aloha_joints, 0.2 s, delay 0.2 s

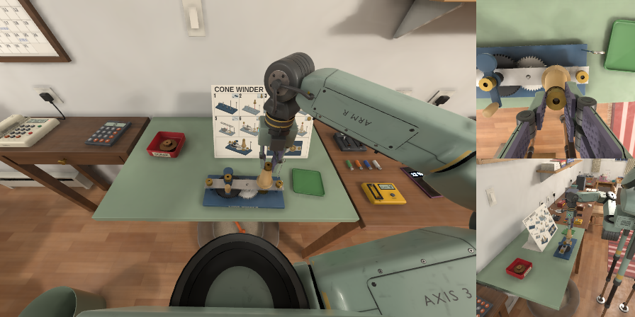R joints 87 110 -65 129 -59 95 51, 536 -86 177, 0 1 -100, -5 -100 -1, 22. Torso joints 577. Base. Head 1 49. Camera 234 1 544, 66 1 -75, 1 -100 0
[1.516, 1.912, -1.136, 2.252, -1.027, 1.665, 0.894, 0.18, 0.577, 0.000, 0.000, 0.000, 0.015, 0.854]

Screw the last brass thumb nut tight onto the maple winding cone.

[1.518, 1.914, -1.137, 2.252, -1.026, 1.664, 0.908, 0.10, 0.577, 0.000, 0.000, 0.000, 0.013, 0.854]
